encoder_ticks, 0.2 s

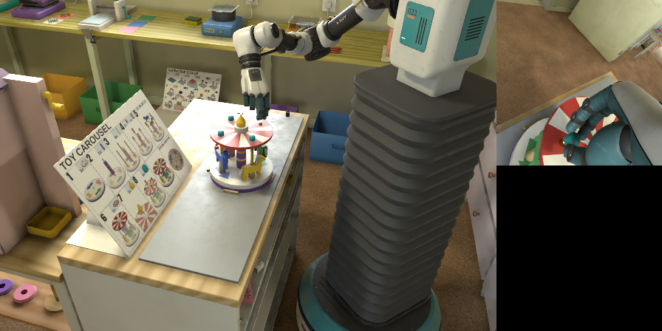R joints 3 47 123 81 -86 -42, 370 -260 1007, 1 3 -100, 29 96 3, 11, tips 15 32 125, 24 58 125, 6 58 125, -10 42 58, -22 41 52. Torso joints 449. Base. Camera 986 742 1652, -41 -71 -58, -87 50 0
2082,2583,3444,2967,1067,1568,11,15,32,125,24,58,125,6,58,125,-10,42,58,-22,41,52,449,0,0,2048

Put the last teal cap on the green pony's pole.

2080,2570,3443,2956,1062,1565,0,16,42,122,23,53,124,6,54,124,-10,41,58,-21,40,53,449,0,0,2048
